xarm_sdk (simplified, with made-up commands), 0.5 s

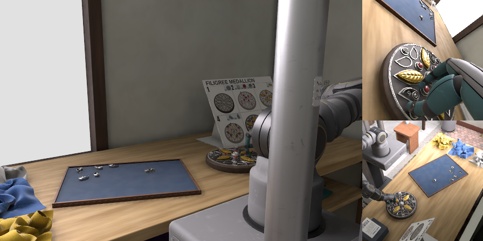R 413 -312 41, 1 3 -100, 70 72 3, 17, tips 12 17 104, 13 57 106, 6 37 59. Base. Camera -282 471 373, 80 -56 -21, -57 -82 0
arm.set_servo_cartesian([413.2, -311.6, 41.1, 178.5, -0.8, 135.8])
arm.set_gripper_position(184)
arm.move_thumb(12.3, 17.0, 104.4)
arm.move_index(12.5, 57.3, 105.6)
arm.move_middle(5.5, 36.8, 59.0)
base.move(0.0, 0.0, 0.0)

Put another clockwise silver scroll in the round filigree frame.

arm.set_servo_cartesian([443.8, -235.3, 71.5, 178.6, 1.2, 126.7])
arm.set_gripper_position(148)
arm.move_thumb(12.3, 20.6, 104.4)
arm.move_index(12.0, 57.6, 105.6)
arm.move_middle(5.6, 36.6, 62.3)
base.move(0.2, -0.1, 0.0)
